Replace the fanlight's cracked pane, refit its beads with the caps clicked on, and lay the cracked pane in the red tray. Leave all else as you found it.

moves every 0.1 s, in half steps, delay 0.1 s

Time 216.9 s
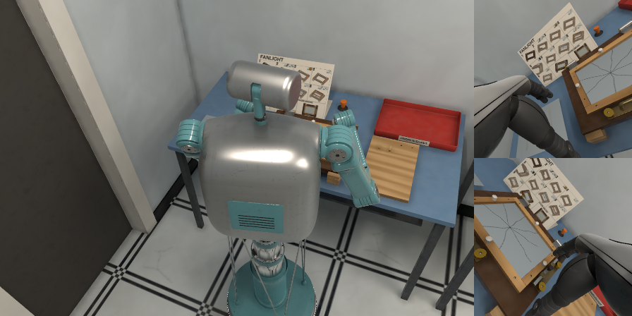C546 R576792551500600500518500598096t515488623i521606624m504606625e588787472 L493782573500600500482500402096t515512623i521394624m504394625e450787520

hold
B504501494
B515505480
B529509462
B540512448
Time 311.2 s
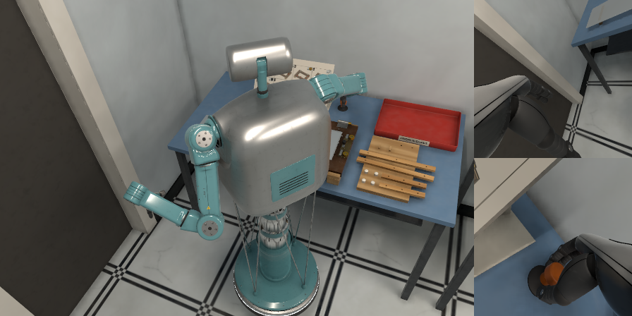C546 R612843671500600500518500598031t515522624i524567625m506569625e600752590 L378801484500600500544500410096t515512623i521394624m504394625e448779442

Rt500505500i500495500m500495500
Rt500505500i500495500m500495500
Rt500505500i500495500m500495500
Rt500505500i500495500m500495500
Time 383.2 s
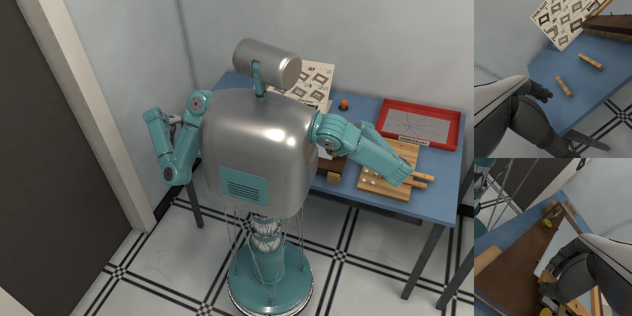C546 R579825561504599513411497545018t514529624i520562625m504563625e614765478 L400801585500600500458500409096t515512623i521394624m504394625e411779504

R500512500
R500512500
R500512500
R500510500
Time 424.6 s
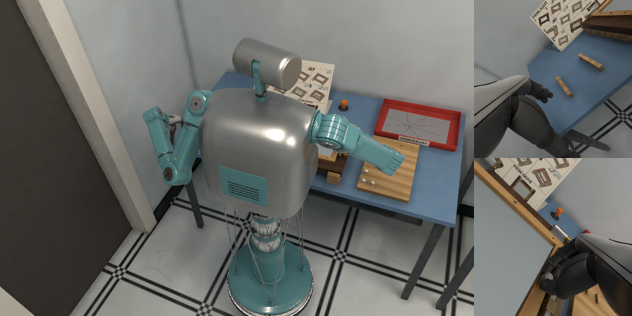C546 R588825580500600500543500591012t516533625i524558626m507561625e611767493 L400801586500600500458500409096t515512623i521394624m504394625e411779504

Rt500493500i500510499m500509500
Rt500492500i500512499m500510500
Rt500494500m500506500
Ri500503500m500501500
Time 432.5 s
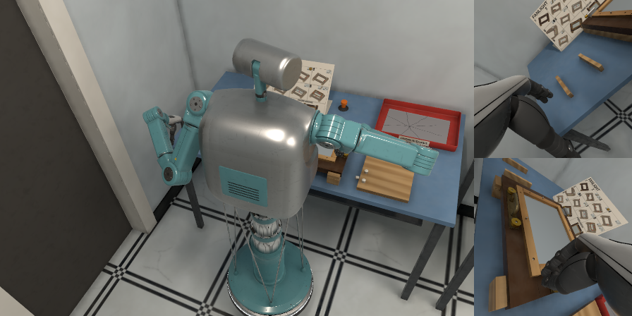C546 R582813549501600500466500594000t515540625i524551625m507552626e625741468 L400801585500600500458500409096t515512623i521394624m504394625e411779504

Rt500499500i500503501m499498498
Rt500485502i502516503m498492489
Rt500475503i497537502m498487473
Rt500458500i494548499m501492458
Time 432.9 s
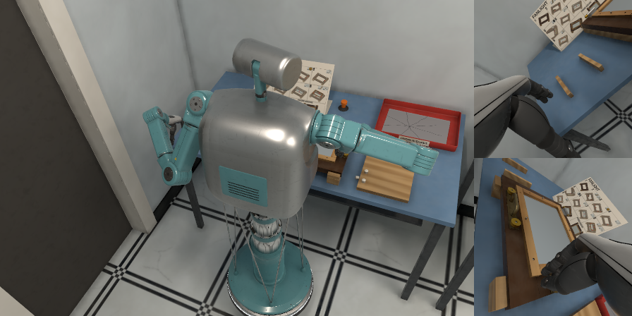C546 R582813549501600500466500594003t515533626i524557627m505546618e625741468 L400801585500600500458500409096t515512623i521394624m504394625e411779504

Rt500462497i493537497m501499465
Rt500472495i494520496
Rt500486497i496513496
Rm500502497
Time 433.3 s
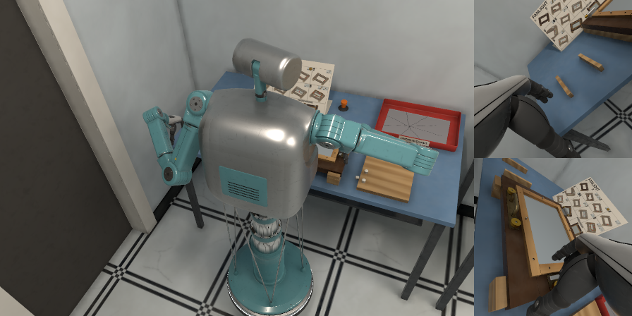C546 R582813549501600500466500594062t515492624i517597627m506541578e625741468 L400801585500600500458500409096t515512623i521394624m504394625e411779504

Rm500502497
Rm500502497
hold
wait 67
R504502498498506496500t500509501i500494501
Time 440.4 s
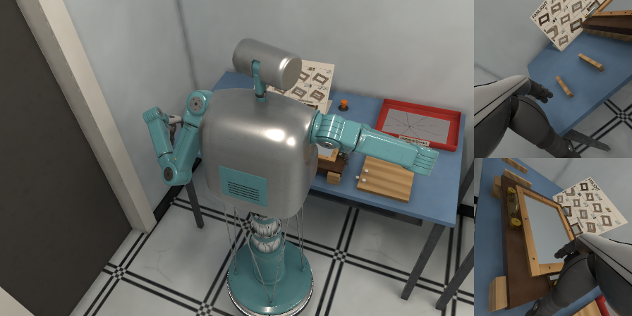C546 R582813549501600500466500594070t515488623i515604624m506544574e625741468 L400801585500600500458500409096t515512623i521394624m504394625e411779504

R506504497499514492500t500514501i500488501
R511508495499522488500t500515501i500488501
R515510494502528484500t500512500i500493499
R519510494502532482500t500512500i500493499
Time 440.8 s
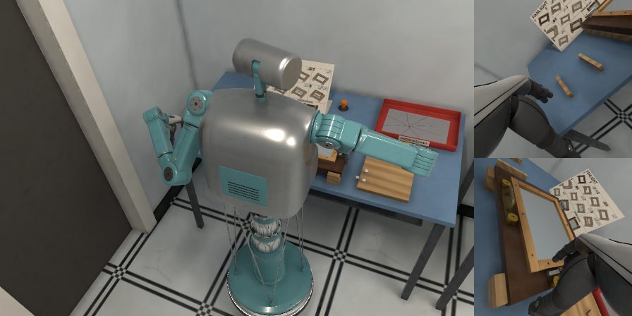C546 R584814549505600499475502597051t515501624i515591626m506544574e624742467 L400801586500600500458500409096t515512623i521394624m504394625e411779504

R519512494500534480500t500513500i500491500
R517512496500534480500t500512500i500489500
R517512496500534482500t500510500i500489500
R517514496500532482500t500509500i500489500
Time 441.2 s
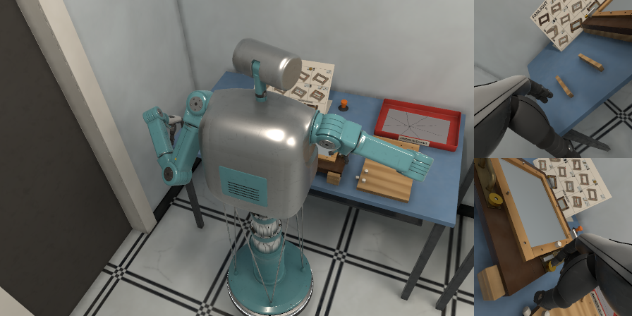C546 R588816547518598497499504600032t515516625i515582626m506544574e622749468 L400801585500600500458500409096t515512623i521394624m504394625e411779504

R515516494500532480500t500498500i500498500
R513516495500534480500t500503499i500494499m500500499
R515522494500532482500t500502500i500495500m501500500
R527546491499520488500t500504500i500495500m500500501
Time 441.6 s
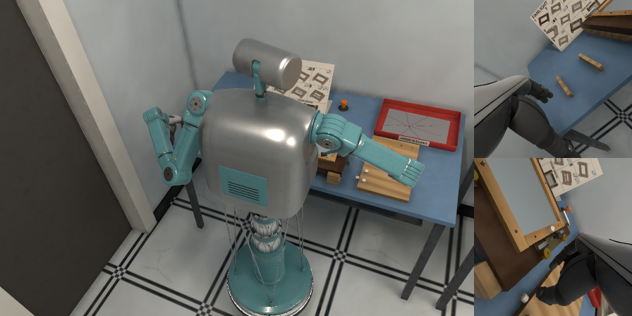C546 R591819546529595491523502597023t515520624i515573626m506544574e617758470 L400801585500600500458500409096t515512623i521394624m504394625e411779504

R537568488501510494500t500499500i500499500m500500501
R535568488t500505499i500495499m500500499
R523552490t500502500i500499500m500500499
R510528497t500503500i500497500
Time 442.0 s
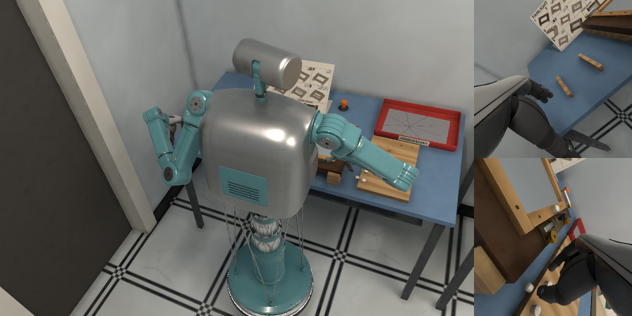C546 R598831544534593488533500594017t515523624i516568625m506544574e614762469 L400801585500600500458500409096t515512623i521394624m504394625e411779504

Rt500500501i500502500m500500501
R500502500
hold
hold
R508520497e501500506
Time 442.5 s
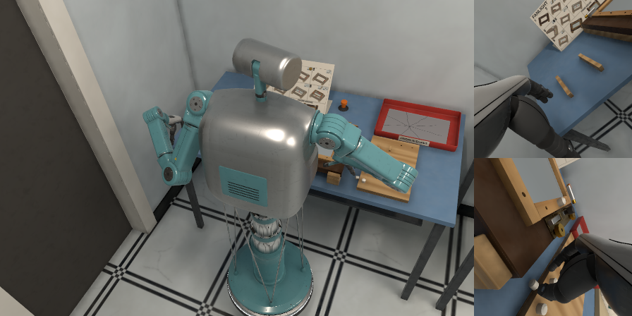C546 R599835543534593488533500595015t515525625i516568625m506543574e613763468 L400801585500600500458500409096t515512623i521394624m504394625e411779504

R515540496500502500500
R519546496500504500500
R515540496
R513532495500502500500
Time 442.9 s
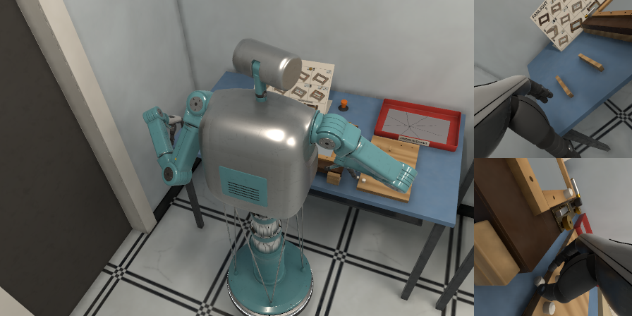C546 R602841543534593488534500594015t515525625i516569625m506544574e613764469 L400801586500600500458500409096t515512623i521394624m504394625e411779504

R508524497
R504512498
hold
Rt500500499
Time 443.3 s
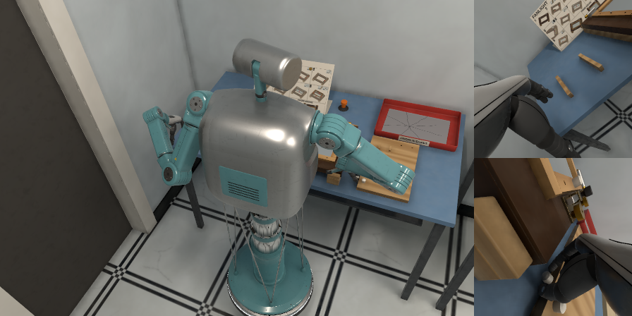C546 R604846542534593487535500594015t515525625i516569625m506543574e612765469 L400801585500600500458500409096t515512623i521394624m504394625e411779504

R500502500
hold
Rt500504500i499496500
hold
Ri500496500
Rt500504500i500495500
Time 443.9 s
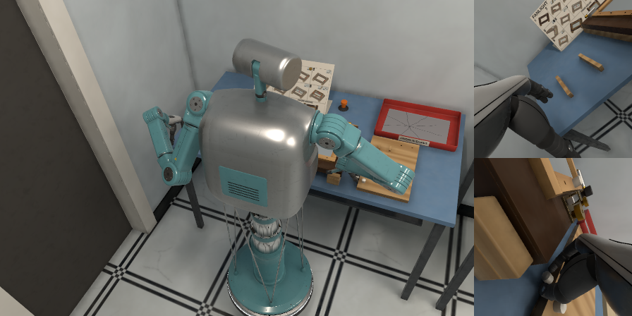C546 R604846542534593487535500594012t515528624i515566625m506543574e612765469 L400801586500600500458500409096t515512623i521394624m504394625e411779504

Rt500504500
Rt500504500i500495500
Rt500504500i500495500
Rt500504500i501494500
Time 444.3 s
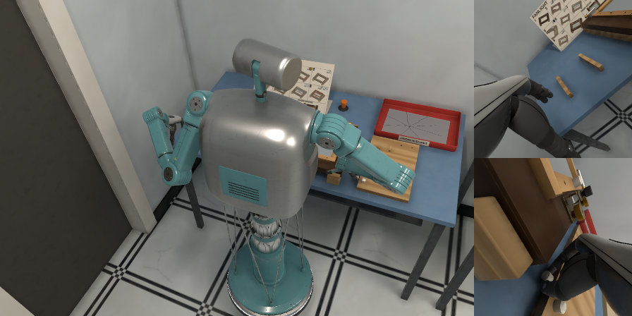C546 R604846542534593488535500594006t515532624i515563626m507543574e612765469 L400801586500600500458500409096t515512623i521394624m504394625e411779504

Rt500501500i500497499
Rt501505498i501493497m500500498
R500500500t501509497i502490496m500500497
R498494500t501510497i502490497m500500497
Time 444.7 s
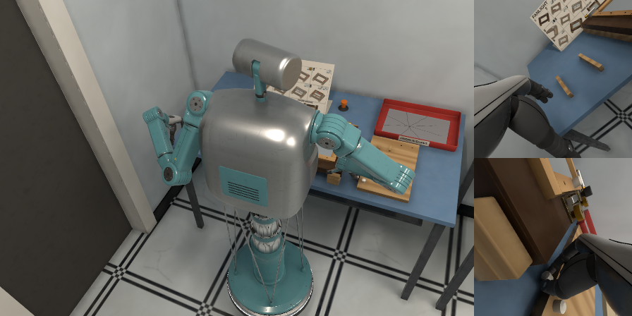C546 R604846542534593488535500594004t515533625i515560626m507544574e612765469 L400801586500600500458500409096t515512623i521394624m504394625e411779504

R494480503t501507498i501494498m500500497
R489468505t500504499i500497499m500500497
R489462505500500502500m500500497
R494462501503500508500m500500497
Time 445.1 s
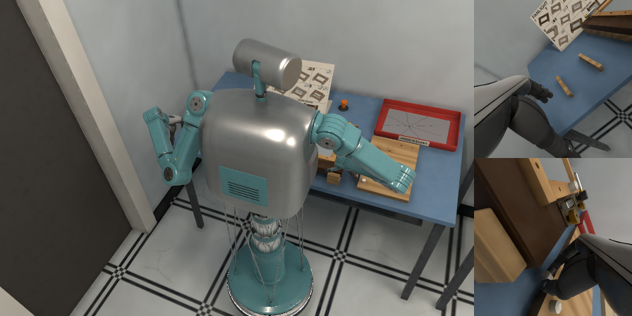C546 R602842542533593488535500594003t515533624i516560625m507544570e612765469 L400801585500600500458500409096t515512623i521394624m504394625e411779504

R507468495506500519500m500500497
R515476488511500529500
R522478484513500534500
R524478482512500535500
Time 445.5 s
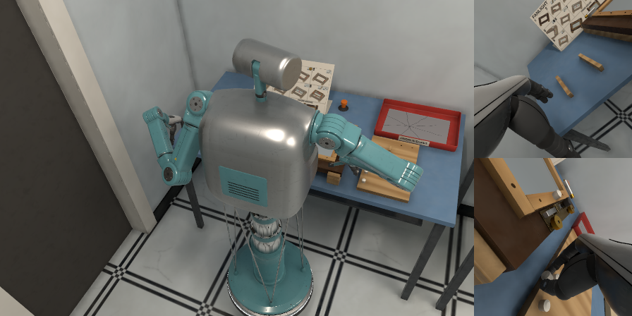C546 R603836542522597492535500594004t515533624i516560625m507544567e617757465 L400801586500600500458500409096t515512623i521394624m504394625e411779504

R526480481514500536500
R528486481514500536500
R528492481512500537500
R526496483512500537500
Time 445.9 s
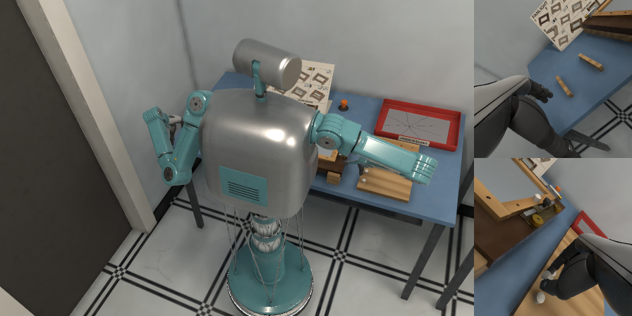C546 R607832538497600501534500594004t515533624i516560625m507544566e622742459 L400801586500600500458500409096t515512623i521394624m504394625e411779504

R526500483514500536500
R526504481514500536500
R528508479514500536500
R530508481514500536500
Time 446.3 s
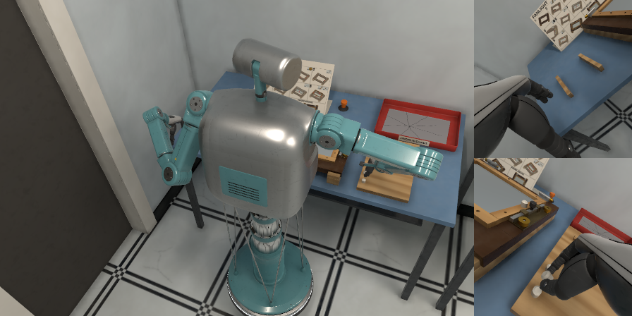C546 R611832535471595511535500594004t515533624i516560625m507544566e623735457 L400801586500600500458500409096t515512623i521394624m504394625e411779504

R528508481512500535500
R528508481512500535500t501505499i501495499
R526510481514500536500t500506498i501493498m500501499
R524510482514500536500t500508498i501492498m500501498
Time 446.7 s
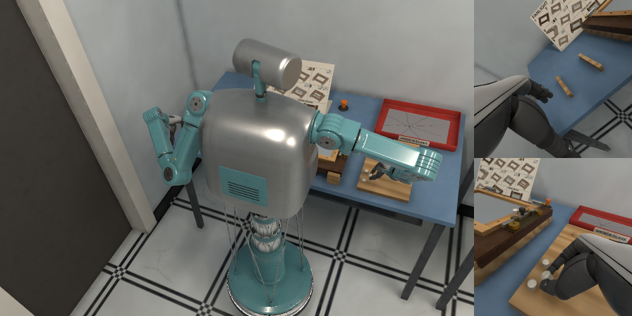C546 R617833531448583519535500594004t515533624i516560625m507544566e623737458 L400801586500600500458500409096t515512623i521394624m504394625e411779504

R518510486511500529500m500501497
R513512489508500523500t501509497i502491497
R509522493
R506528497502500504500t501506498i501494498
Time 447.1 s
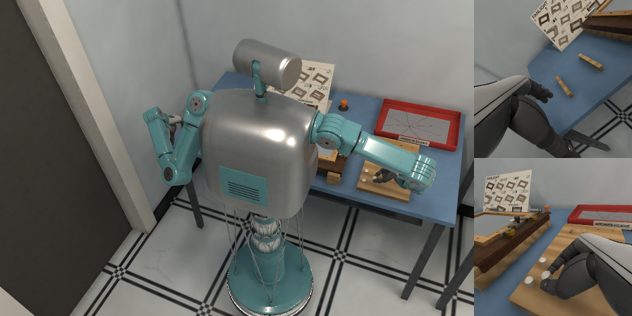C546 R620835528432569526535500594004t515534624i516560625m507545564e621746461 L400801586500600500458500409096t515512623i521394624m504394625e411779504

R502522498t500503499i500497499m500500501
Rm500499502
hold
Rm500499502
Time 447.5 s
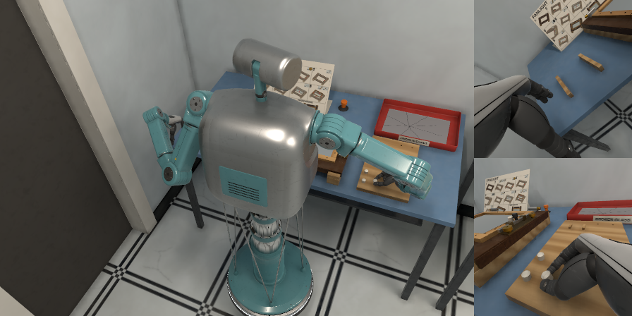C546 R621838528430567526535500594004t515533624i516560625m507544565e619751463 L400801586500600500458500409096t515512623i521394624m504394625e411779504

hold
R502502500502500504500
R502508498503500510500
R502512498506500517500
R502514498508500521500
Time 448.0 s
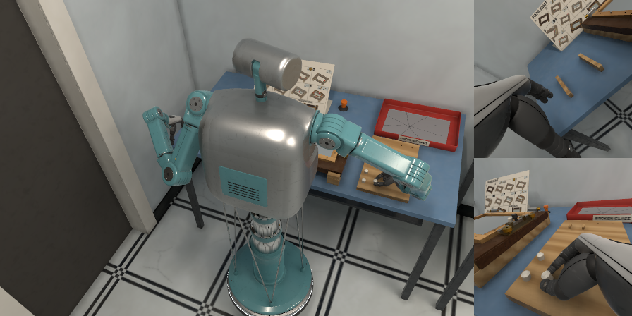C546 R621839527428564527535500594004t515533624i516560625m507544566e619753464 L400801585500600500458500409096t515512623i521394624m504394625e411779504

R500514498506500517500
R498512500503500508500
R500510500t500502500i500498500
Rt501500500i500499500
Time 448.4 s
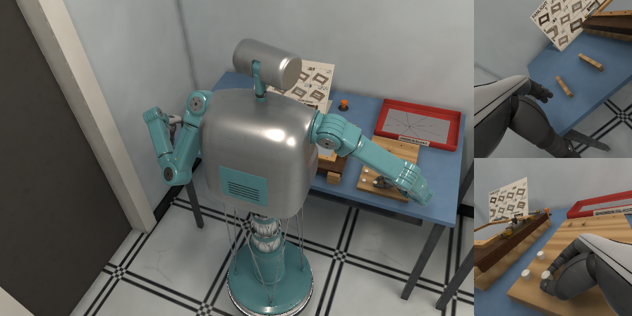C546 R621841527422555529535500594004t515533624i516560625m507544566e615761470 L400801586500600500458500409096t515512623i521394624m504394625e411779504

R500502500t500499500i500501500
Rt499498500i500502500
Rt499498500i500503500
Rt499497500i500504500
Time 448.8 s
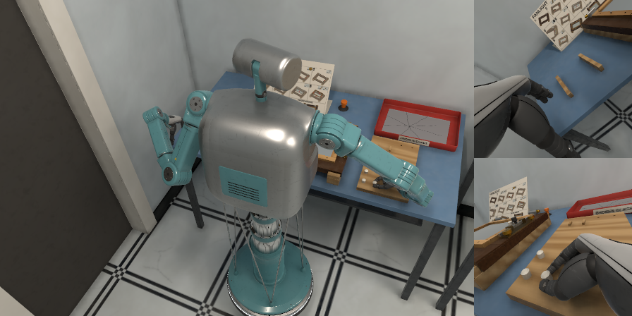C546 R621842527422555529535500594005t516532624i516561625m507544566e615762470 L400801585500600500458500409096t515512623i521394624m504394625e411779504

Rt499492500i500508500m500500502
Rt498490500i499509500m500500505
Rt498490500i499508500
Rt498492501i499506500m499500505
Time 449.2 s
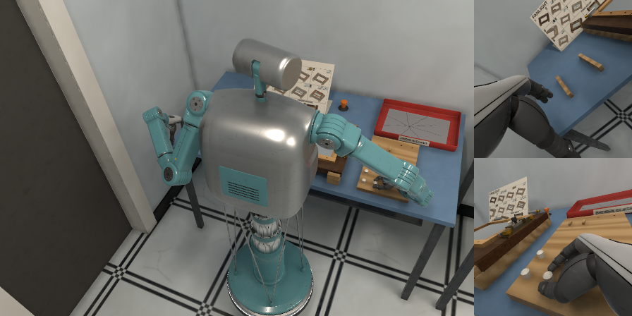C546 R621842527422555529535500594014t516527624i516568625m507544568e615762470 L400801585500600500458500409096t515512623i521394624m504394625e411779504

R502494500m499500504
R504480498t499501500i500501500
R506468499t500508499i500494499m500500501
R506468501498500496500t501513498i501489498m500500497
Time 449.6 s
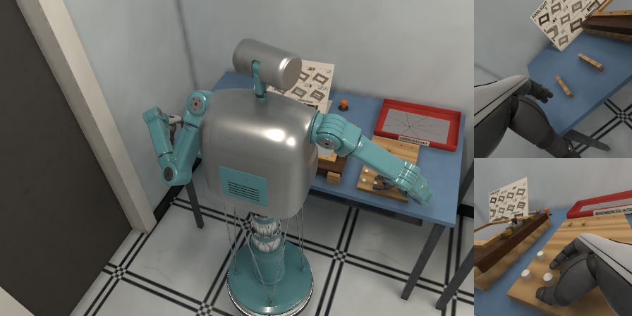C546 R622840527422555529535500594023t515520625i515573625m506544574e616760469 L400801586500600500458500409096t515512623i521394624m504394625e411779504

R504474502495500489500t500501500i500499500m500500501
R500480504492502479500t500499501i500502501m500500501
R497482506489502471500t499495501i499503501
R497482508485502466500t500498500
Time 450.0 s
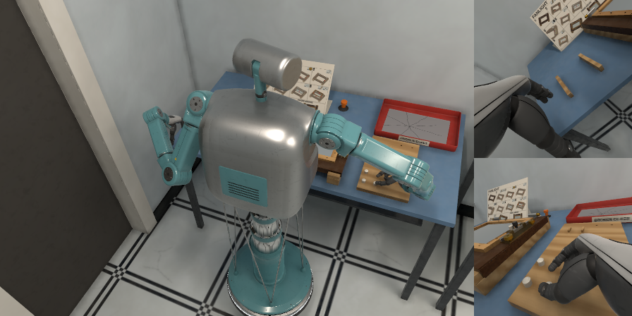C546 R623835528427562528535500594014t515527624i516569625m506543574e620751463 L400801586500600500458500409096t515512623i521394624m504394625e411779504

R497484508485502466500
R497484508485502466500
R497484510487504466500
R495484510487504466500
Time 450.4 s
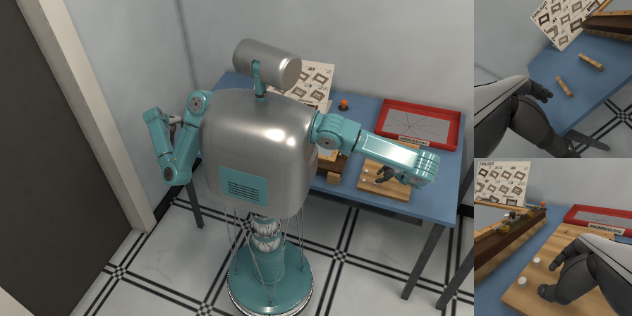C546 R622832529444580521537501593017t515525624i515570625m506543574e623738458 L400801586500600500458500409096t515512623i521394624m504394625e411779504

R495486510485502466500
R497486510485502466500
R497486510485502466500
R493486507485502466500
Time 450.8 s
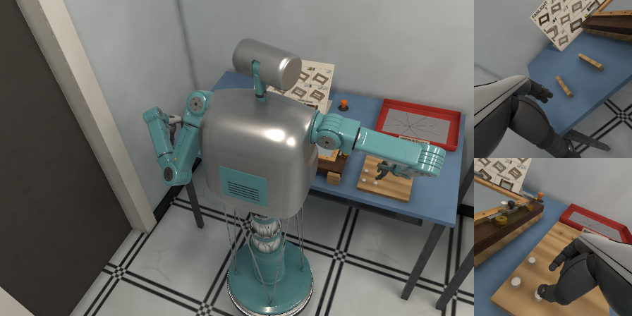C546 R623830531466593514539501592017t515525624i515570625m506543574e624730457 L400801585500600500458500409096t515512623i521394624m504394625e411779504

R495486510487502466500
R497486510487504468500
R497488508489504473500
R497492506490502479500
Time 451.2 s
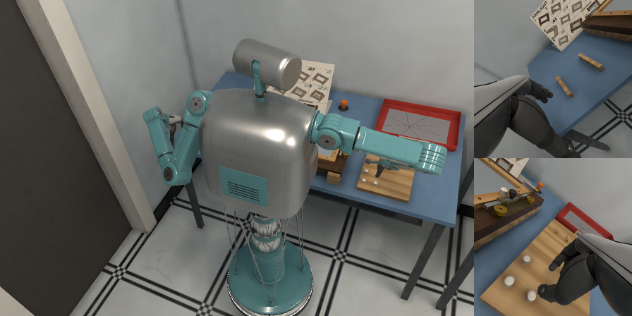C546 R622827532489599504541500591017t515525624i515570625m506543574e624728456 L400801585500600500458500409096t515512623i521394624m504394625e411779504

R498496504493500487500
R500500502497500494500
R500500500
hold
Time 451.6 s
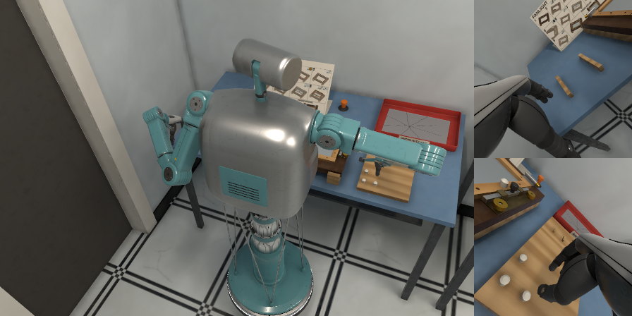C546 R622826533500600499542501591017t515525624i515570625m506543574e624730457 L400801586500600500458500409096t515512623i521394624m504394625e411779504

hold
Rt500499501i500502501m500500501
Rt500491502i500509502m500500511
Rt500480502i504521502m498514535
Rt500470499i505524500m499537547
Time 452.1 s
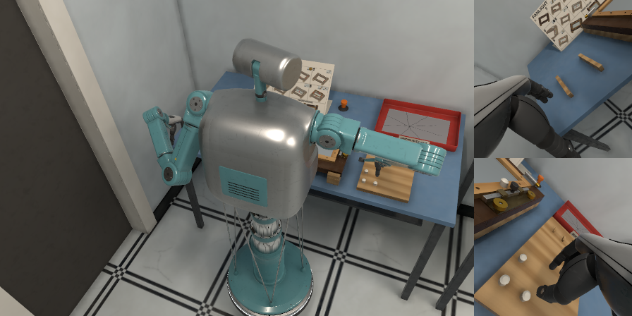C546 R622826533500600499542500591024t515520625i515576627m506543581e624730457 L400801586500600500458500409096t515512623i521394624m504394625e411779504

Rt501475498i505526497m498553537
Ri506517497m502544517
Rt500491498m502524503
Rm502515500
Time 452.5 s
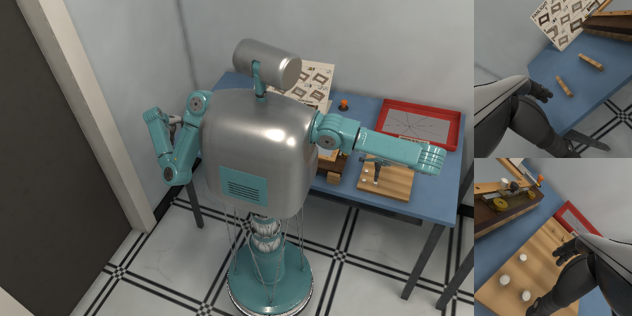C546 R622826533500600499542500591093t516492624i522605625m505595626e624730457 L400801586500600500458500409096t515512623i521394624m504394625e411779504

hold
hold
hold
R493518487t500505501i500491501m500495499
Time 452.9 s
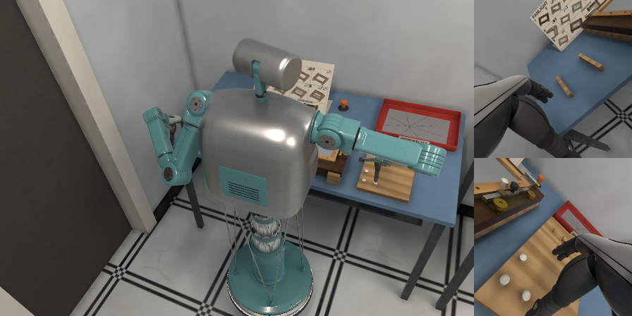C546 R622826533500600499542500591096t515488623i524606624m506606626e624730457 L400801585500600500458500409096t515512623i521394624m504394625e411779504

R489536475502500500500t500510501i500486501m500489499
R489554473t500513501i500486501m500489500e487536487
R492560481t500513500i500488500m500487500
R495552487t500512500i500488500m500487500
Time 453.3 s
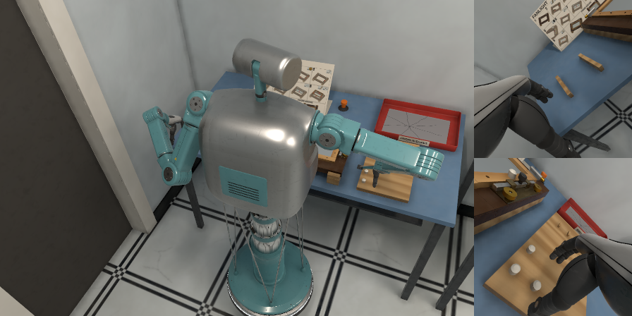C546 R620834528500600500542500591078t515500624i524591626m506595625e623734456 L400801585500600500458500409096t515512623i521394624m504394625e411779504

R498534498t500512500i500489500m500488500
R498518500t500513500i500488500m500488500
Rt500511500i500488500m500488500
Rt500510500i500495500m500488500
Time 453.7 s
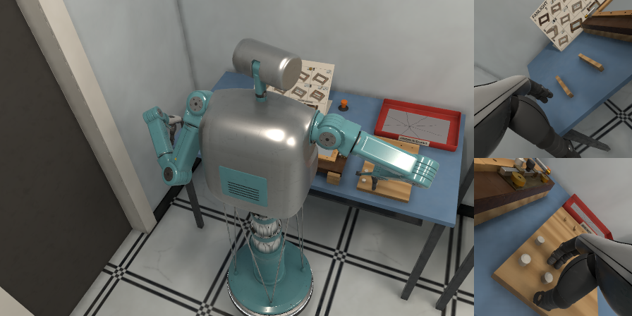C546 R620840528500600500542500591048t515515624i524576626m506579625e620741455 L400801586500600500458500409096t515512623i521394624m504394625e411779504

Rt500502500i500494500m500495500
Rt500503500i500494500m500495500
Rt500503500m500495500
Rt500504500i500494500
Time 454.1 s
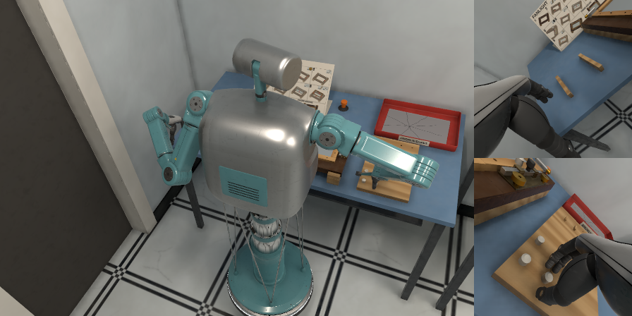C546 R620840528500600500542500591034t515520625i524568626m506570625e620741455 L400801586500600500458500409096t515512623i521394624m504394625e411779504

Rt500505500i500494500m500495500
Rt500505500i500494500m500495500
Rt500505500i500494500m500495500
Rt500505500i500494500m500495500
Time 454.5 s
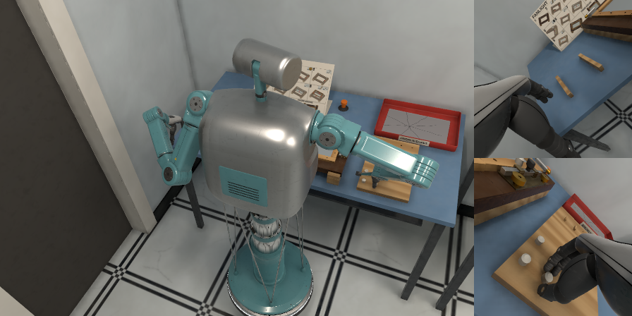C546 R620840528500600500542500591021t515526625i524561626m506564625e620741455 L400801585500600500458500409096t515512623i521394624m504394625e411779504

Rt500505500i500494500m500495500
Rt500505500i500493500m500495500
Rt500506500i500494500m500495500
Rt500502499i500498499m500499499
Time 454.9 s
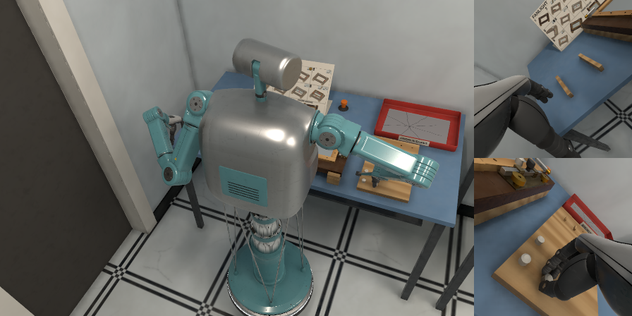C546 R620840528500600500542500591011t515531625i524554626m506558626e620741455 L400801585500600500458500409096t515512623i521394624m504394625e411779504

Rt500506498i499497498m500498498
Rt501510497i498496498m500496498
Rt501511497i499498498
Rt501509498i500501499m500497499
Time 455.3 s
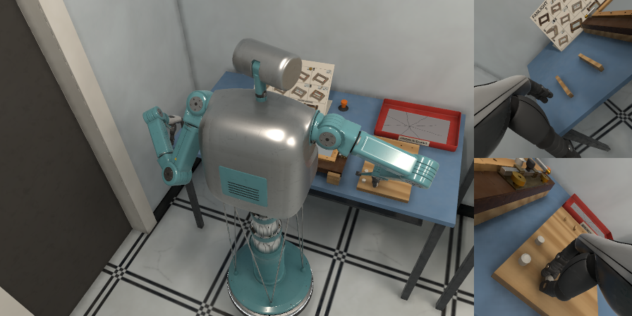C546 R620840528500600500542500591008t515531625i523550626m506558625e620741455 L400801585500600500458500409096t515512623i521394624m504394625e411779504

Ri500501499
Ri500501499
Ri500501499
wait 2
Rt501504499i501503501m500498499
Rt500499500i500501500m500499500
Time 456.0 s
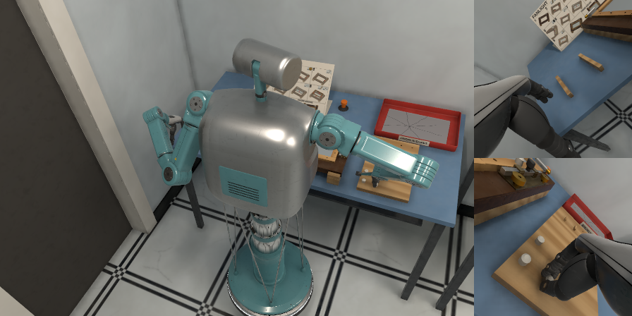C546 R620840528500600500542500591008t514531625i523550626m507558625e620741455 L400801585500600500458500409096t515512623i521394624m504394625e411779504

Rm500501500
Rt500498500i499501500m500502500
Rt500499500i500504501m500503500
Rt500497500i501509503m500503500
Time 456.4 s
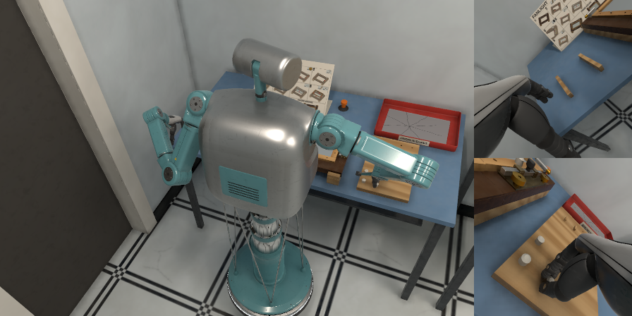C546 R620840528500600500542500591009t514529625i522548625m507559625e620741455 L400801585500600500458500409096t515512623i521394624m504394625e411779504

Rt501493500i501514502m500508500
Ri501518501m500508500
Rt501497500
Rt500501500i501510499
